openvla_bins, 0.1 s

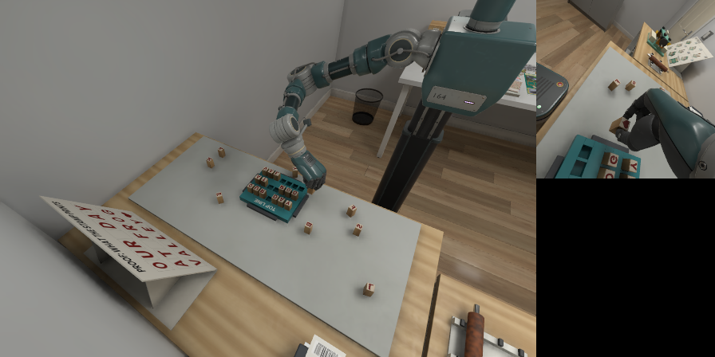R 148 23 835, 4 68 73, 78 43 -45, 7, tips 15 32 124, 15 62 125, 7 45 63, -10 42 56, -22 42 51. Base. Camera 1572, -4 -67 -74

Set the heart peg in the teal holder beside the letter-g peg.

123 125 141 128 125 123 0 128 128 128 128 128 128 128 128 128 128 128 128 128 128 128 128 128 128
